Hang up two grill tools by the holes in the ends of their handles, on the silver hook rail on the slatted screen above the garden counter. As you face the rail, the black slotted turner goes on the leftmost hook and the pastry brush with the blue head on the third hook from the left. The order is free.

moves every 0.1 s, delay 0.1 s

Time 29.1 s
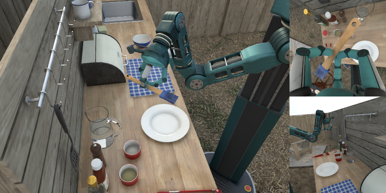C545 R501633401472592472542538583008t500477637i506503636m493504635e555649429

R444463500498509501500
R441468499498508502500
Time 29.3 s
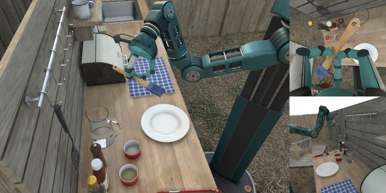C545 R490625402471592473547538579008t500477637i506503636m493504635e549638429

R440474498498508502500
R446481497499507502500
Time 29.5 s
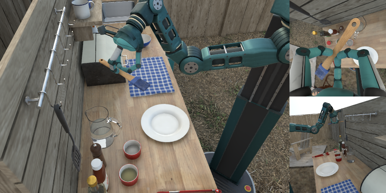C545 R477618402469591473551540576008t500477637i506503636m493504635e546627428

R453487496500506503500
R463492496500505503500
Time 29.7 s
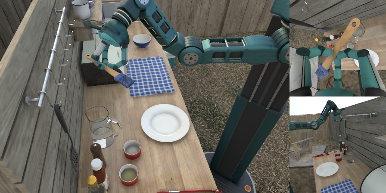C545 R467615402468591473555541573008t500477637i506503636m493504635e544616427

R472495496500504503500
R479498497500503503500
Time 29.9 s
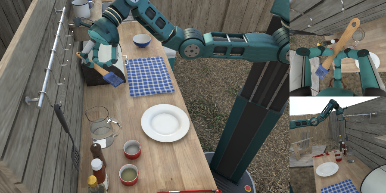C545 R459613401466591474557541571008t500477637i506503636m493504635e543607426

R485499498500502503500
R492500499
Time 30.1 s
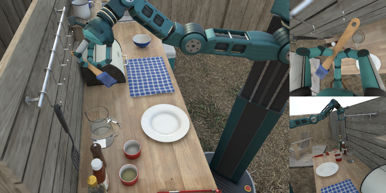C545 R456612401464590475557542570008t500477637i506503636m493504635e543602425

R497500499500501501500
hold
